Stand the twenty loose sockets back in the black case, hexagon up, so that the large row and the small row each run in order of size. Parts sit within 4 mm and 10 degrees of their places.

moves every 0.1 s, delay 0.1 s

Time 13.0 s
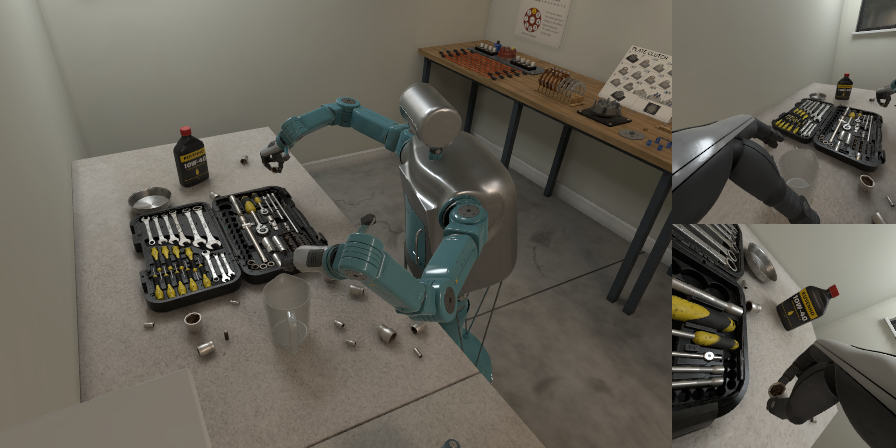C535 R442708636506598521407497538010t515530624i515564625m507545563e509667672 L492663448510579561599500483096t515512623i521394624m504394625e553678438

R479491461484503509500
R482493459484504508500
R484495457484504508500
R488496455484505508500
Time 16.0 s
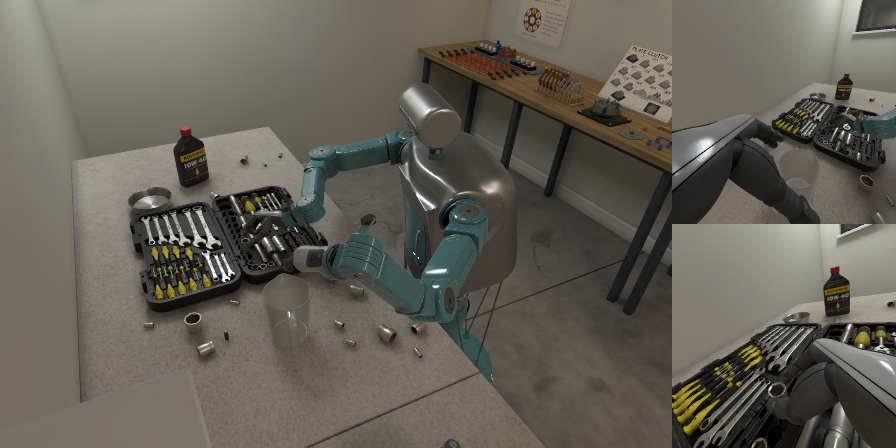C535 R434716540438557447435500576010t515530624i515564625m507545563e491690616 L492663448510579561599500483096t515512623i521394624m504394625e552678438

R500506500e502510500
R500506500
R500505500
R500505500
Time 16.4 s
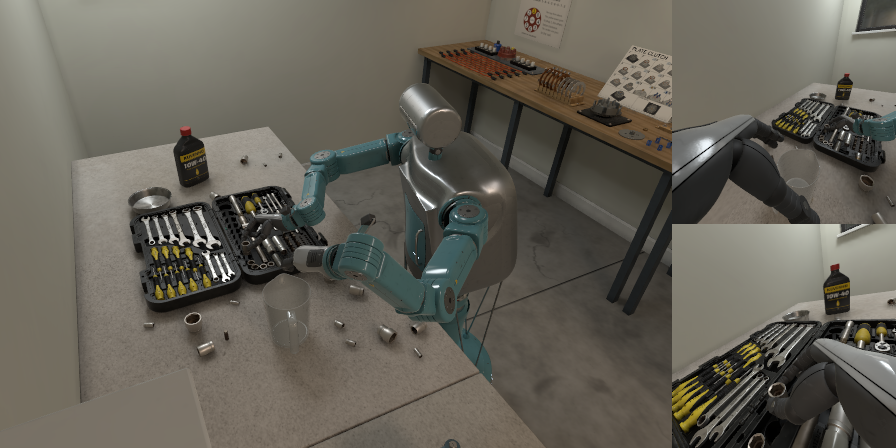C535 R434718540438557447435500576010t515530624i515564625m507545563e492693616 L492663448510579561599500483096t515512623i521394624m504394625e552678438

R501506500
R501505500501499499500
R500504500
R500503500500500500500
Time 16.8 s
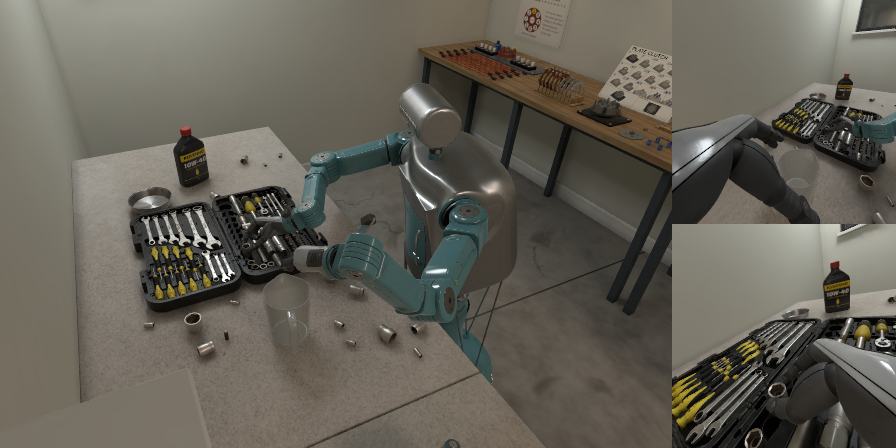C535 R435721540438558447435500576010t515530624i515564625m507545563e492694616 L492663448510579561599500483096t515512623i521394624m504394625e552678438

R500503500
R500502500
R500502500
R500503500
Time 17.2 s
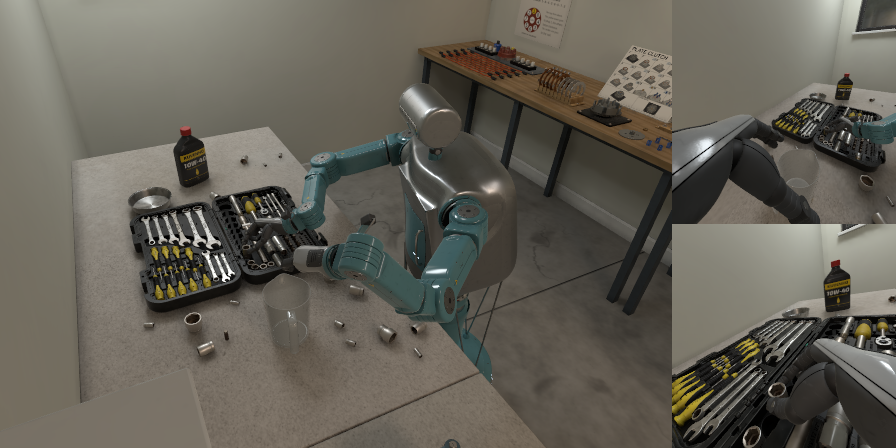C535 R435722540438558447435500576010t515530624i515564625m507545563e492695616 L492663448510579561599500483096t515512623i521394624m504394625e552678438

R500503500
R500503500
R500503500
R500504500
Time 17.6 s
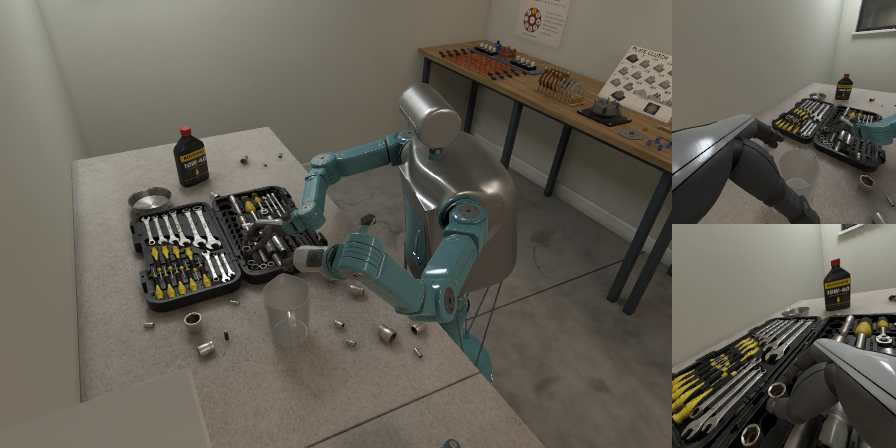C535 R435723540438558447435500576010t515530624i515564625m507545563e493696616 L492663448510579561599500483096t515512623i521394624m504394625e552678438

R500503500e502506500
hold
hold
R500500500t500513496i502487496
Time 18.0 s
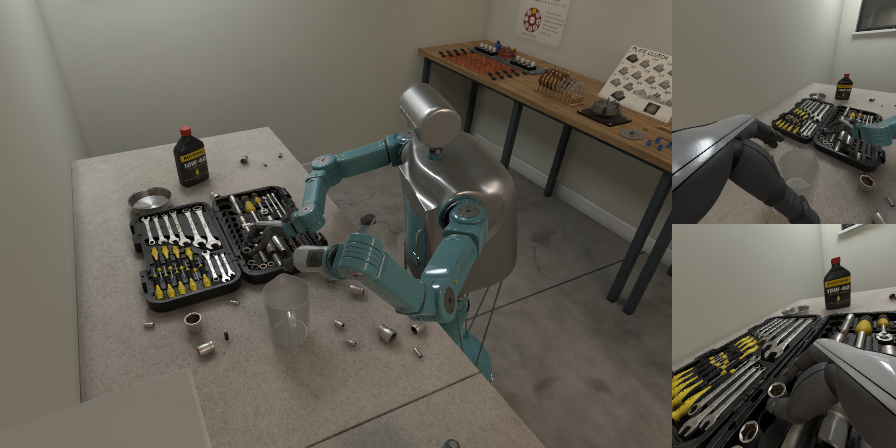C535 R435724540438558447435500576010t515530624i515564625m507545563e493697616 L492663448510579561599500483096t515512623i521394624m504394625e552678438

Rt500506499i501495499
Rt500499500i500501500
Ri500501500
Rt501498500i500502500
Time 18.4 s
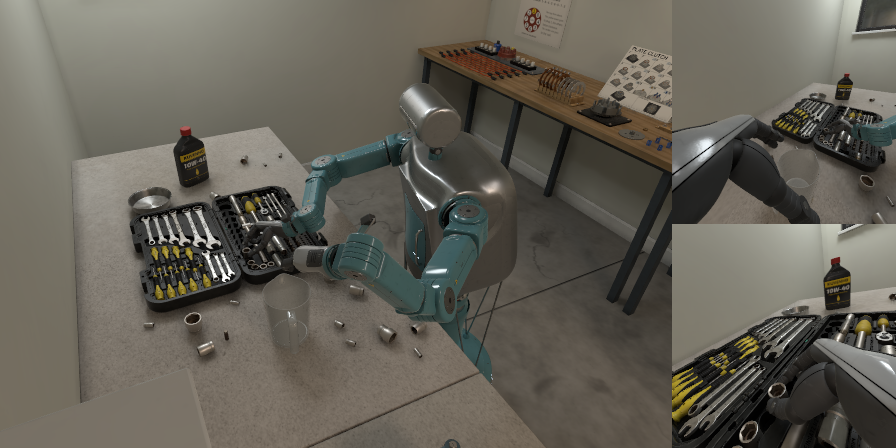C535 R435724539438558447435500576012t514528624i515566625m507545563e493698616 L492663448510579561599500483096t515512623i521394624m504394625e552678438

Rt501498500i500502500
Rt500498500
Rt500497500m500499503
Ri500501500m500499507
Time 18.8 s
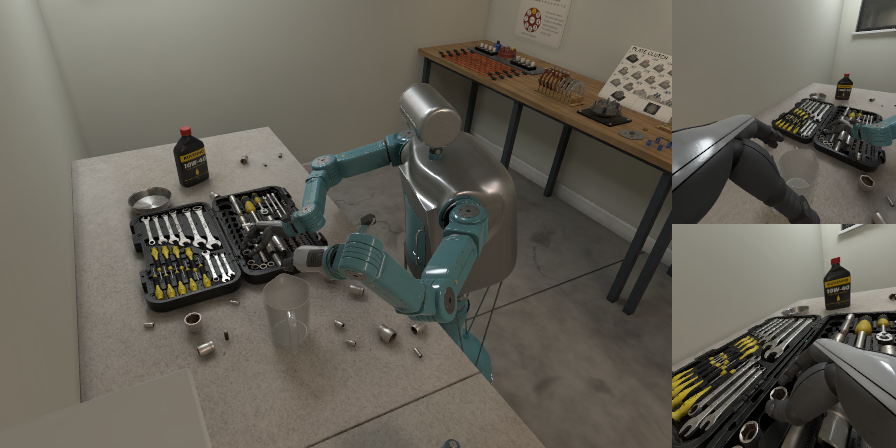C535 R435724539438558447435500576015t515526624i515568625m507544563e493698616 L492663448510579561599500483096t515512623i521394624m504394625e552678438

Ri500501500m500498507
Rm500500503
Rm500500502
Rm500500502
Rm500499503
R501496500m499500502
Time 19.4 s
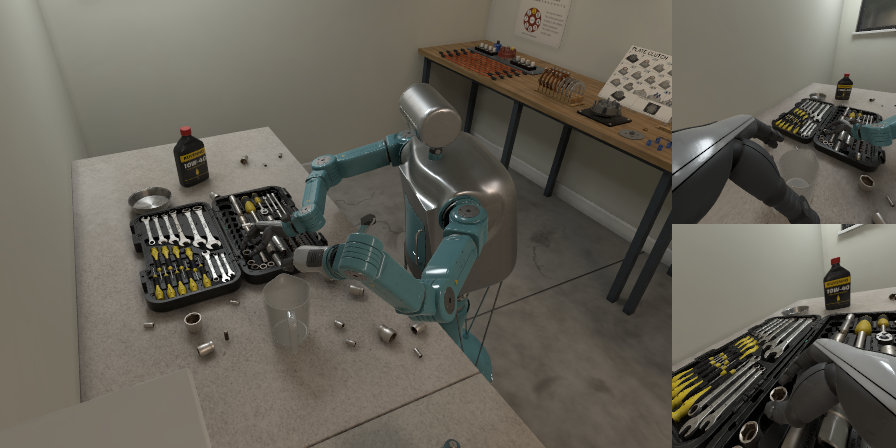C535 R435724540438558447435500576016t515524624i515569625m507543571e493698616 L492663448510579561599500483096t515512623i521394624m504394625e552678438

R502487500500499499500m499500502
R505478498501497498500
R512474497503494497500m500501502
R519476495505490495500t500495500i500505500
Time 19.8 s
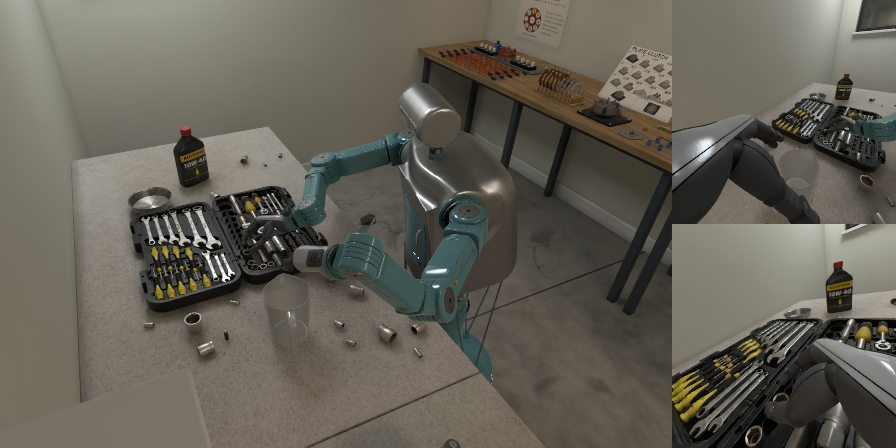C535 R437717539442560445432500573016t515524624i515569625m506543573e492694617 L492663448510579561599500483096t515512623i521394624m504394625e552678438

R524484493507487493500t500490500i500510500e496484507
R527491492509486493500t500488500i500511500e497485506
R529495492509485493500e498488504
R530496491509484493500e498490503
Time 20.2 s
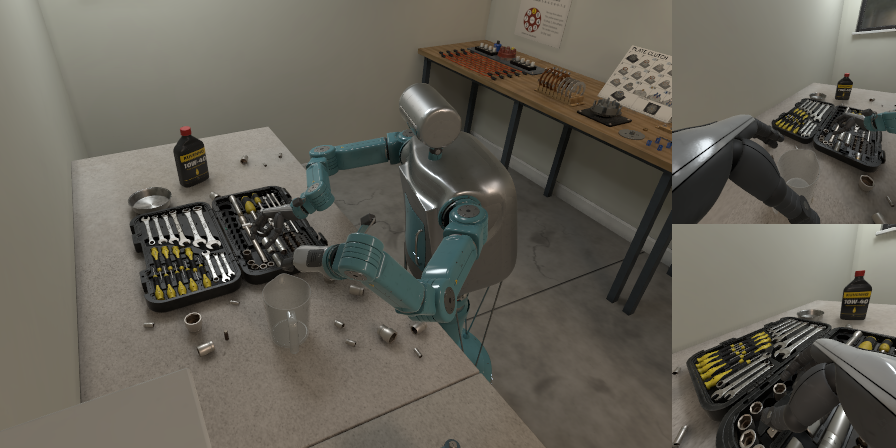C535 R449712536459571443419500558033t515514624i515580625m506543574e491688620 L492663448510579561599500483096t515512623i521394624m504394625e552678438

R529496491509485493500
R529497491510485494500
R529497491510485495500
R530497491511485495500
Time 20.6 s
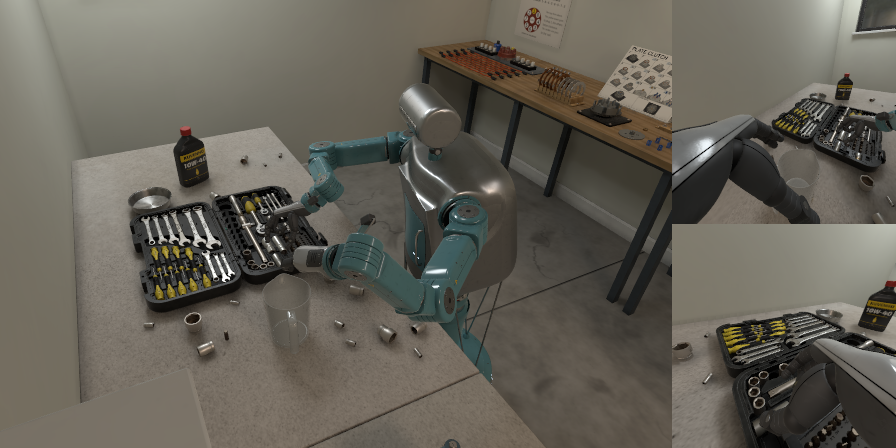C535 R462711533477582447408500539035t515512624i515581625m506543574e490685619 L492663448510579561599500483096t515512623i521394624m504394625e552678438

R530496491511485496500e499487493
R530497490511484497500e500487492
R529497490511484497500e500488490
R530497490511485497500e501489487
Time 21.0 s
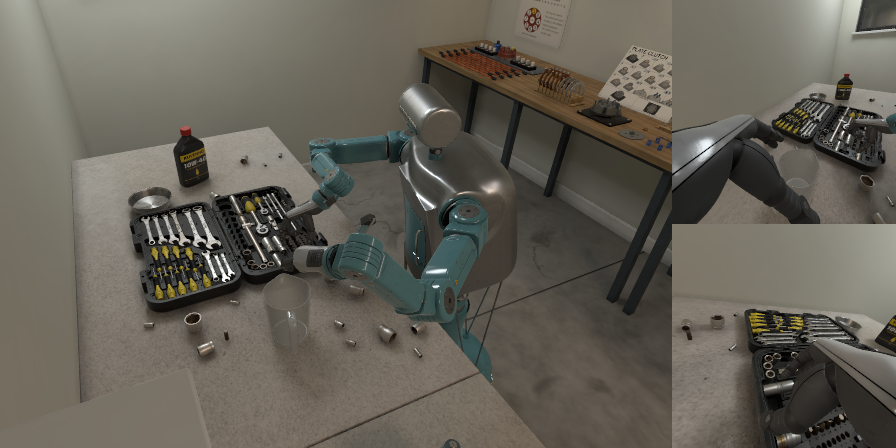C535 R475710529492590458402500517035t515512624i515581625m506543574e490680615 L492663448510579561599500483096t515512623i521394624m504394625e552678438

R530497490511485498500
R530497490511485499500
R528498491510486500500e503487483
R525498492509488500500e503481486
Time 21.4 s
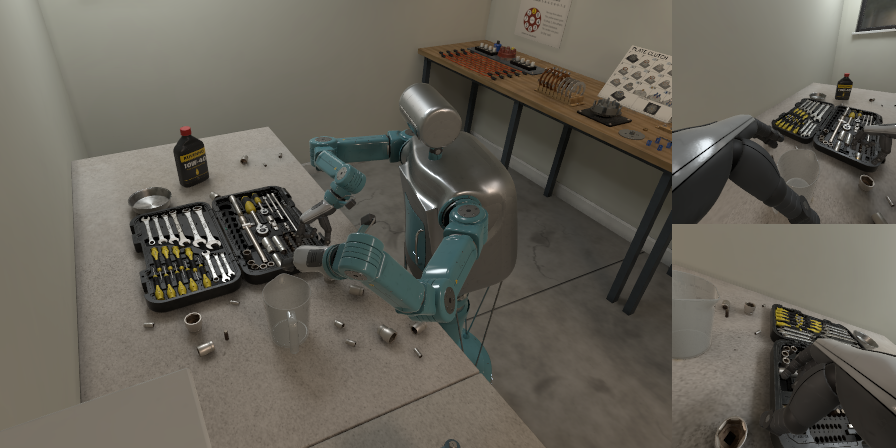C535 R488709526501596472400499496035t515512624i515581625m506543574e491675609 L492663448510579561599500483096t515512623i521394624m504394625e552678438

R520498493508490500500e503480489
R516498495506492500500e503486491
R512499496504494500500
R509500497503496500500
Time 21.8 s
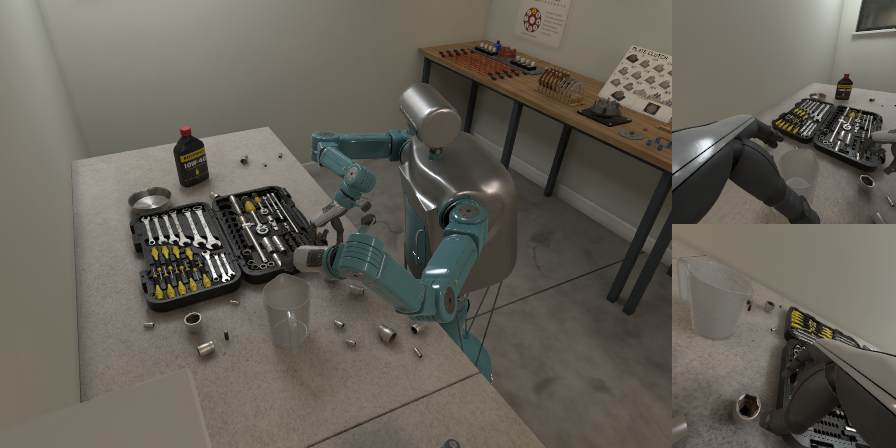C535 R495709524503598481401500484035t515512624i515581625m506543574e492669605 L492663448510579561599500483096t515512623i521394624m504394625e552678438

hold
hold
R500499501500500500500
hold
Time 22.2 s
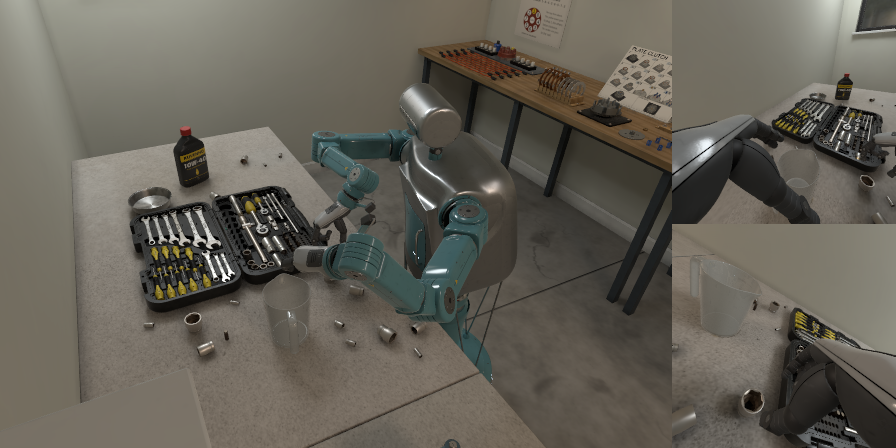C535 R497709524503598483402500482035t515512624i515581625m506543574e493669604 L492663448510579561599500483096t515512623i521394624m504394625e552678438

R500500500
hold
R499503499
R500511497
R500519494
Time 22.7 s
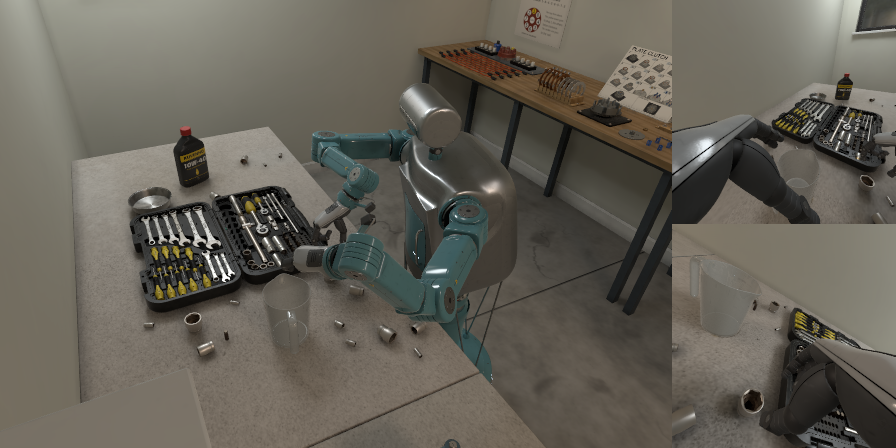C535 R496709523503598483402500482035t515512624i515581625m506543574e493670603 L492663448510579561599500483096t515512623i521394624m504394625e552678438

R500524493500499500500
R501524493
R501521495
R500516496
